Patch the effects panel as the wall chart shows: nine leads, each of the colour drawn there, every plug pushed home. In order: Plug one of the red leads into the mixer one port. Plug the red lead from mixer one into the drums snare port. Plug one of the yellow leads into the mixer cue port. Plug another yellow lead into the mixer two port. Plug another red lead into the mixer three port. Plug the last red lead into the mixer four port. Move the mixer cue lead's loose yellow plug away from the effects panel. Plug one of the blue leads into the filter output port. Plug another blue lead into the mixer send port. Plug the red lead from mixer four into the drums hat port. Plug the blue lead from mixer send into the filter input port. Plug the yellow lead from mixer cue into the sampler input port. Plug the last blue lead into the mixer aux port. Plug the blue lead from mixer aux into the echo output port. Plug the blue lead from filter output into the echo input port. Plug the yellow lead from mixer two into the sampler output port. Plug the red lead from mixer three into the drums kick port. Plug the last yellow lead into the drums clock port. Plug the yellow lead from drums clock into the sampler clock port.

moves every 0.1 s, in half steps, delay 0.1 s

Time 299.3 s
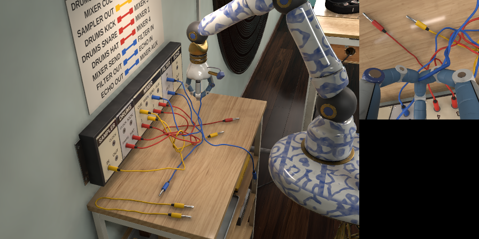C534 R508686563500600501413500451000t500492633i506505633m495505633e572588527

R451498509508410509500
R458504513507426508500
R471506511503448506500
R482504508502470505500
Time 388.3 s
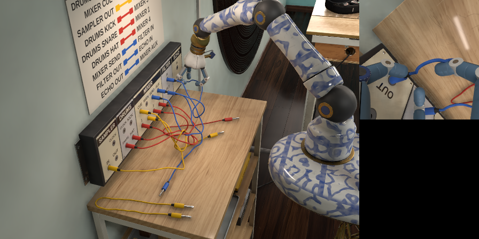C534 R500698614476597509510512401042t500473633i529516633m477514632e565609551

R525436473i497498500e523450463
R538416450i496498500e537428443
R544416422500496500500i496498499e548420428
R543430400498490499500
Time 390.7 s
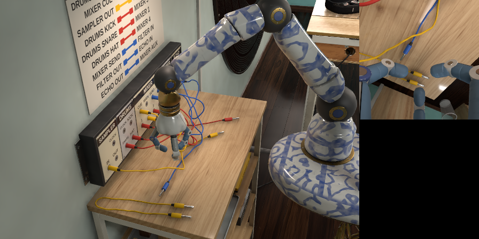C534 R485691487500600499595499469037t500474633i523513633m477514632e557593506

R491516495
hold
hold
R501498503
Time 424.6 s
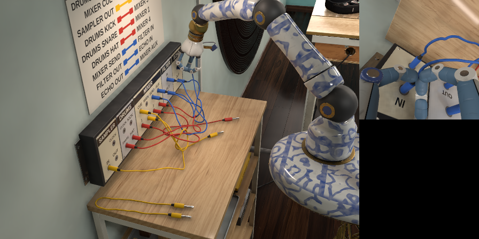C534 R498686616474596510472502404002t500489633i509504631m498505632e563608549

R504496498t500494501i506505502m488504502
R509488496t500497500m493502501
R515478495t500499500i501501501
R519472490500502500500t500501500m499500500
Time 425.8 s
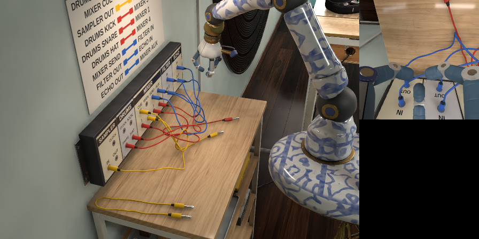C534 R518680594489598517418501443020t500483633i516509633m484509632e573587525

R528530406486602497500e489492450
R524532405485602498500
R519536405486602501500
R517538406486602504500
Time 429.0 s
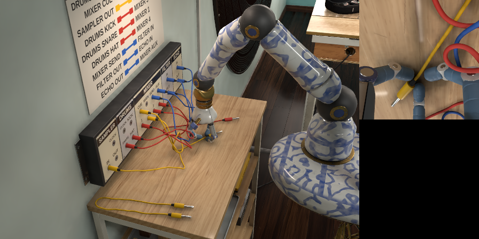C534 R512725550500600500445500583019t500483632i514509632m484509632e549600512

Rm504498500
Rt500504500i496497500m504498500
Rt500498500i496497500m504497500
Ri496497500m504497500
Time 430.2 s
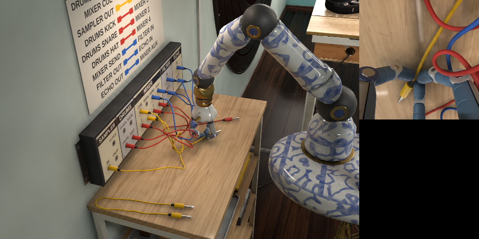C534 R512722550500600500445500583006t500485633i504502634m489507633e550599511

R500474500t500508495i491495491m510494493
R500486500t500507496
Rt500507496m507496495
hold
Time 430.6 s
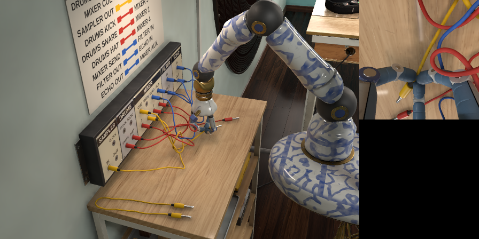C534 R512716550500600500445500583002t500487632i503502633m492505631e553596509

hold
hold
hold
hold
hold
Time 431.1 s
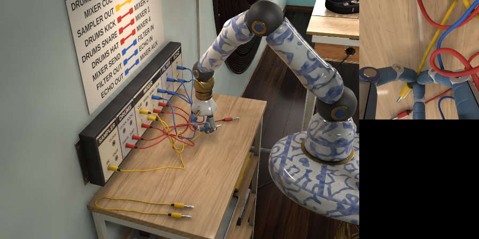C534 R512716550500600500445500583002t500487632i503502633m492505631e553596509

hold
hold
hold
hold
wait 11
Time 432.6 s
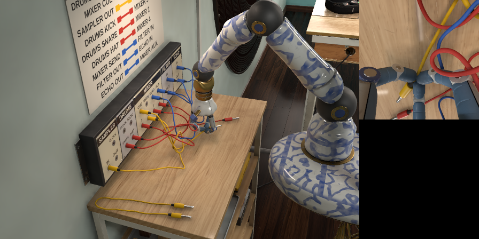C534 R512716550500600500445500583002t500487632i503503633m492505631e553596509

hold
hold
hold
hold
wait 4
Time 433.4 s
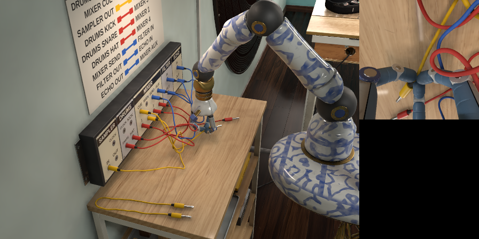C534 R512716550500600500445500583002t500487632i503503633m492505631e553596509

Rm508496495
hold
hold
hold
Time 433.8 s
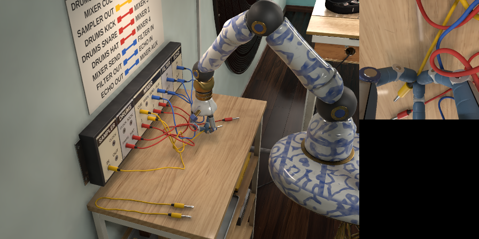C534 R512716550500600500445500583001t500488632i503503633m492504631e553596509

Rt500507496
hold
hold
hold
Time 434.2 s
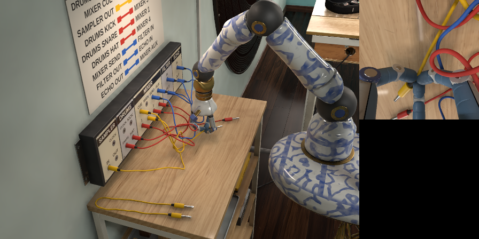C534 R512716550500600500445500583001t500488632i503503633m492504632e553596509

hold
hold
hold
hold
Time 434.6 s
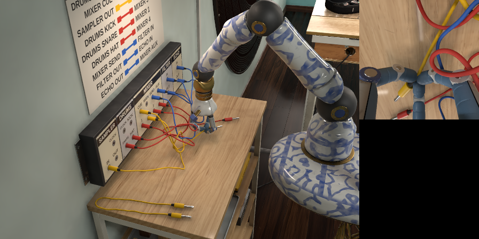C534 R512716550500600500445500583001t500488632i503503633m492504632e553596509

hold
R505494498
R512488495
R524478491
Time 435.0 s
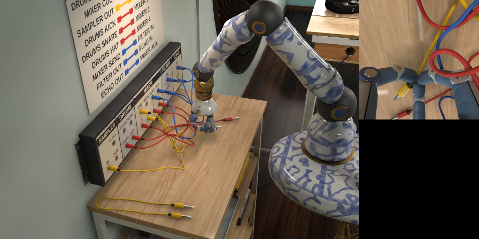C534 R512716550500600500445500583001t500488632i503503633m492504632e553596509

R528468486
R530460483500498500500
R527454481500496500500
R520450481499492497500
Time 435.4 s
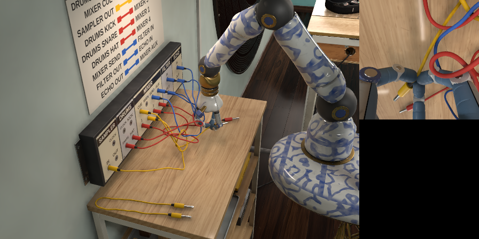C534 R518710547499600500444500583001t500488632i503503633m492504632e560591507

R512446479499486497500
R501444478501480498500m508496494
R492444477501478498500i491493492
R483446474501472498500
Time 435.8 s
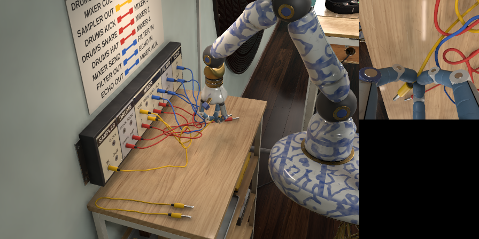C534 R521699543500600501437499577001t500488632i503503633m492504632e570585504

R476448473502468497500
R471450470502462497500
R468452468502458497500
R467458465501454498500
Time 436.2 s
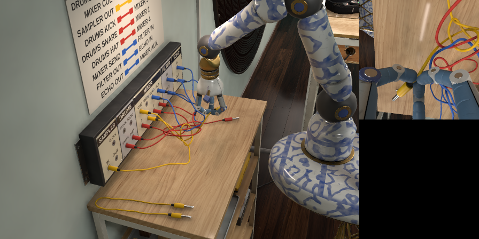C534 R516688538501600502421499561001t500488632i503503633m492504632e575582501

R465462464501452498500
R465468460503450499500
R463474456504448498500
R461478455503450499500
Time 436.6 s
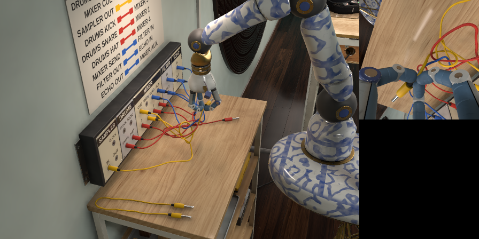C534 R510680530501600505405500531001t500488632i503503632m492504632e576581500

R460482452503450499500
R461488448503450499500
R461492443504450500500
R459498442503450502500
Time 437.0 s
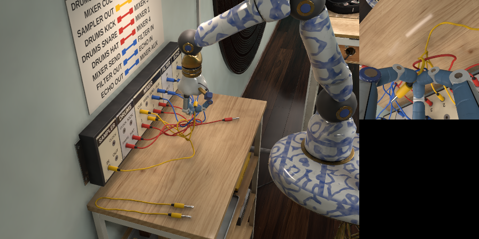C534 R502676520500600508400500494001t500488632i503503632m492504632e575582497

R460502441502450501500
R459506438502450501500
R458512437502450504500e478512478
R458516440502450504500
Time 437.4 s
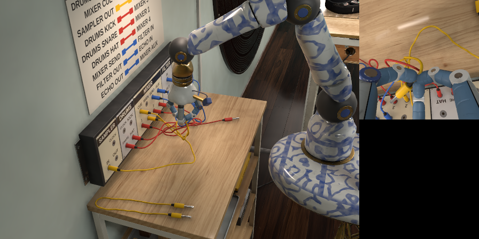C534 R493676507496600509409501459001t500488632i503502632m492504632e571584495

R457520441502450504500
R456526448501452503500
R455530454501456503500
R456536461501460503500
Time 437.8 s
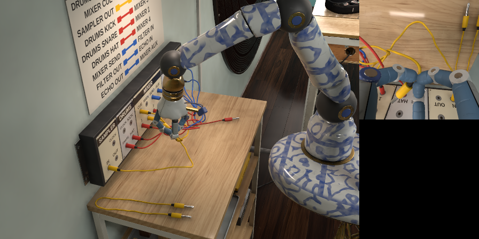C534 R484681495491599509429500430001t500488632i503502632m492504632e565588491

R456540468501464503500
R456544477500470504500
R457544482500474504500
R461544487501480503500
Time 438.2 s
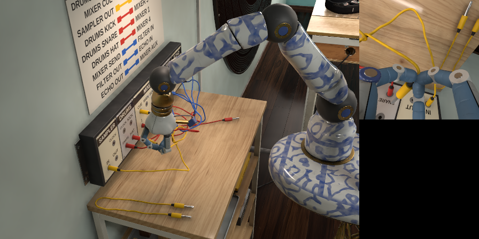C534 R475689488488599507450500414001t500488632i503502632m492504632e556594489

R463542493501484503500
R468536496499490502500
R473530499499494502500
R481522501
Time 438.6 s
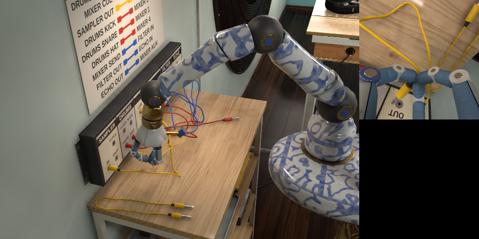C534 R467698486486599506461500408000t500488632i503502632m492504632e548600489

R488514500
R496506500
hold
R500500500
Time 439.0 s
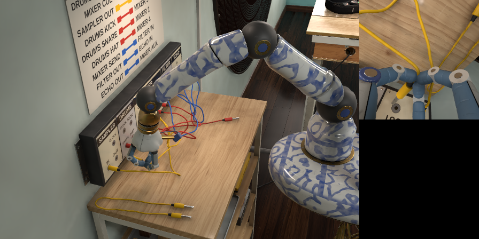C534 R464701486486599505462499408000t500488632i503502632m492504632e546603489

hold
hold
hold
hold
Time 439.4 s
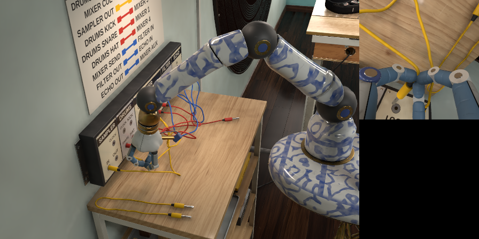C534 R464701486485599505461499408001t500488632i503502632m492504632e546603489

R497500501501496498500
R491500500500494496500
R484500500497492494500
R479500500498488492500
R478500502498490492500
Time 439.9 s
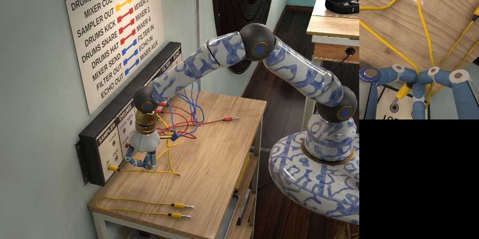C534 R462701486488599504465500406001t500488632i503502632m492504632e543606490

R479502504498492495500
R481502505
R483500506
R480500507503496506500
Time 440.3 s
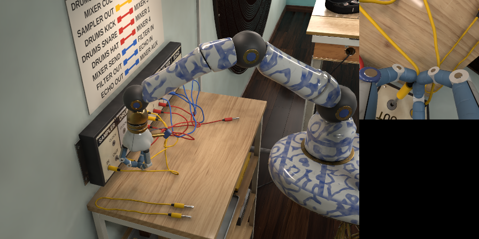C534 R458702487492600503471500404001t500488632i503502632m492504632e539611492

R480500507506492513500
R482500508508490518500
R479498509510488519500
R475498511507492516500
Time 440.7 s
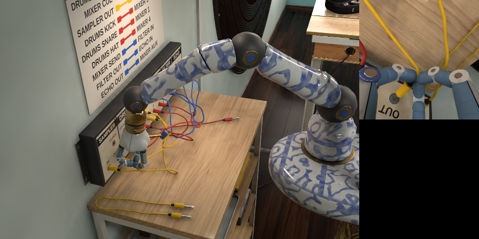C534 R454702488485599506475502403001t500488632i503502632m492504632e539611491

R475500511
R472500512502500504500
R470502513
R475500511
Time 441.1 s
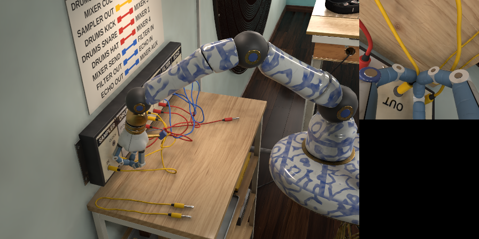C534 R450702490478597508478504402000t500488632i503502632m492504631e539611491

R479498509
R479500509
hold
hold
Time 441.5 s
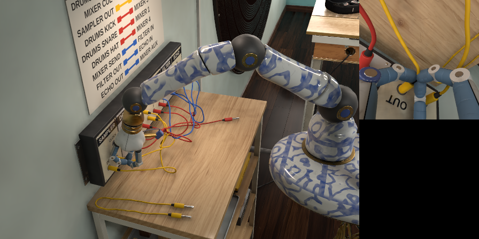C534 R449701491478597509478504402001t500488632i506501632m495505631e538613491

hold
R492502502t500506497i489496494m503496497
R497502501t500501498i497501497m498499499
R497502501t500497500i506506499m492502501
R500500500t500495501i509508500m490503502
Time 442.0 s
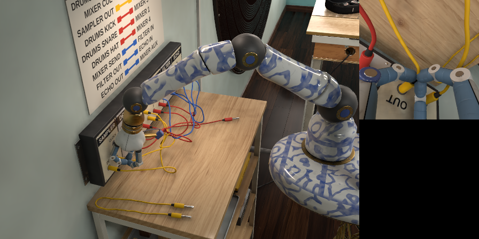C534 R449701491477597509478504403002t500487632i506501633m495505631e538612491

R503494499t500495501i509507500m491503502
R508486498i506504501m491503503
R519474495t500499500i502501501m493502502
R533464494
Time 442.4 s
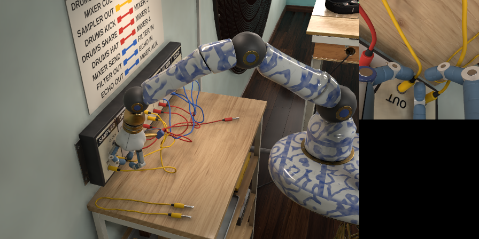C534 R449700490477597509478504402019t500482633i516509632m486509632e539610491

R565454498498508499500t500501500i499499500m501500500
R596450506499520497500
R614456521498538495500
R618466535497554494500
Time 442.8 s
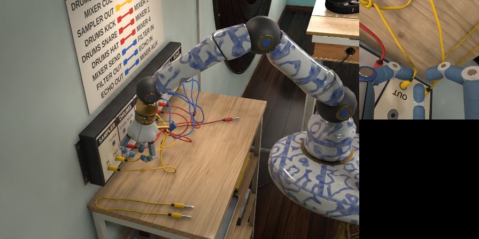C534 R462692490477597510472503404020t500482633i515509633m484509633e550599490

R615478552495568493500
R612484562495578493500e563460499
R606490572493582492500e554470503
R602494579493584492500
